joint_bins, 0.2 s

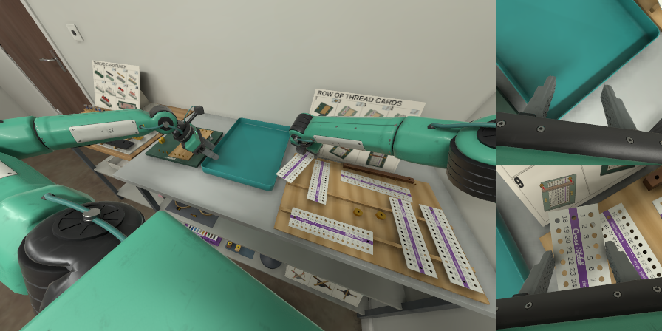R joints 104 -11 -121 65 -99 64 91, 723 130 888, 55 -10 -83, -16 -99 2, 67. L joints 62 101 -68 126 -81 45 -13, 467 433 933, 50 -35 -79, -57 -82 0, 60. Torso joints 554. Base. Head 33 44. Camera 123 47 1348, 60 39 -70, 54 -84 0

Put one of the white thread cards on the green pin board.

127 127 128 126 128 129 127 135 128 128 127 127 130 127 125 139 128 130 139 131 128 128
